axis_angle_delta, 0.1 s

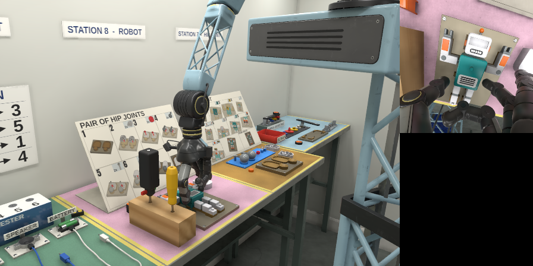R 477 204 55, -6 -1 -100, 60 -80 -2, 73, tips 0 -50 176, 30 110 169, 0 47 178, -30 -25 119. Camera -384 599 510, 87 -42 -27, -43 -90 1

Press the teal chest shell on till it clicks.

gripper: 6.8; thumb: 0.0 0.2 0.0; index: 0.0 0.0 0.0; middle: 0.0 -0.2 0.1; ring: 0.0 0.0 0.0
